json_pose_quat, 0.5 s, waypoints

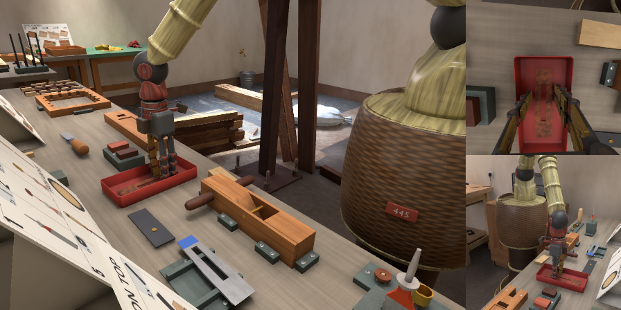R 404 -557 805, 0 1 -100, 7 100 1, 52. Camera 852 52 1209, -70 -57 -43, -63 78 2
{"arm": {"position": [0.404, -0.557, 0.805], "rotation": [0.002, -0.035, -0.999, -0.003], "gripper": 0.052}}

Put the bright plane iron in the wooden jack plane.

{"arm": {"position": [0.409, -0.545, 0.858], "rotation": [-0.001, -0.003, -1.000, -0.001], "gripper": 0.062}}
